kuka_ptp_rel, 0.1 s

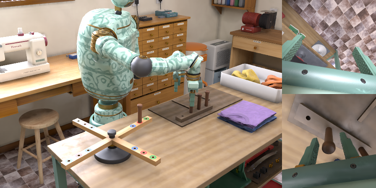R joints 89 41 -88 92 114 -103 74, 532 -217 888, 0 0 -100, -18 98 0, 46. L joints 13 -6 23 111 53 -148 34, 377 339 735, 0 0 -100, 0 100 0, 110. Torso joints 290. Base. Camera 665 -1674 1552, -24 89 -40, 97 26 0

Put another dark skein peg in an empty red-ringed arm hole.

R: PTP_REL {A1 -0.13, A2 -0.09, A3 0.01, A4 -0.25, A5 -0.15, A6 0.13, A7 -0.21}
